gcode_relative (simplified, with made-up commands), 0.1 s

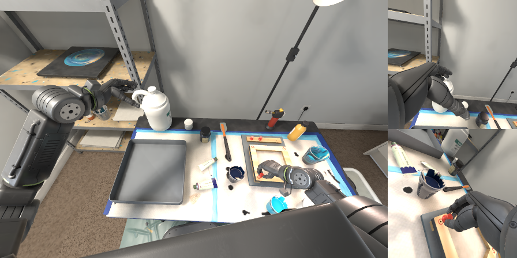R 301 -369 91, 2 0 -100, 93 37 2, 8, tips 13 29 105, 20 51 105, 5 48 106, -9 36 47, -18 35 43. L 536 113 438, 16 -76 -63, -99 -12 -11, 81, tips 13 10 103, 18 -89 104, 3 -89 105, -11 -90 102, -24 -88 86. Base. Head -10 53. Camera 120 -9 754, 60 -11 -79, -18 -98 0

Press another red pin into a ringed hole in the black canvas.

T1 G91 G1 X-0.2 Y-0.2 Z-3.0 A0.2 B-0.2 C0.0 S0.0
